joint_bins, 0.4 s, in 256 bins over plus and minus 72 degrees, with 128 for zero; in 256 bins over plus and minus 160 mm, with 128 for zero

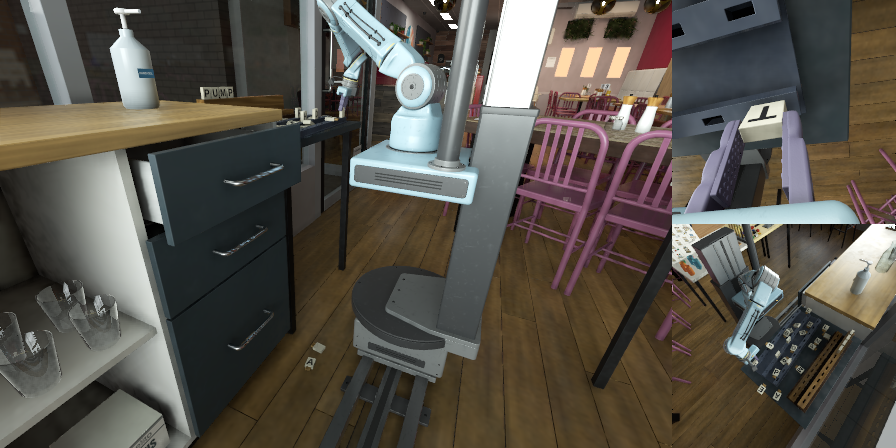R joints 12 52 -57 99 -94 -71 -80, 463 -390 862, 23 1 -97, 6 -100 0, 31. Torso joints 454. Base. Camera -127 988 982, 37 -83 -42, -91 -42 3

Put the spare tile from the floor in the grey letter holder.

128 126 127 127 126 126 132 74 128 128 128 128
